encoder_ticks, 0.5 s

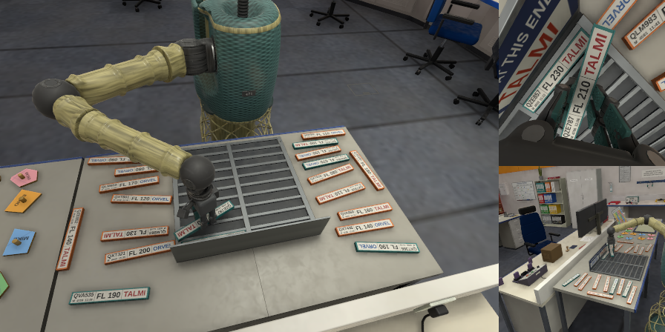R joints 104 55 76 108 -83 -86 119, 713 -272 73, 0 0 -100, -92 -39 0, 29. Torso joints 541. Base. Camera 1127 -271 817, -61 20 -77, 25 97 5
3229,2673,2917,3280,1100,1073,3405,29,541,0,0,2048

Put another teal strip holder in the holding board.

3225,2642,2905,3261,1099,1092,3689,20,540,0,0,2048
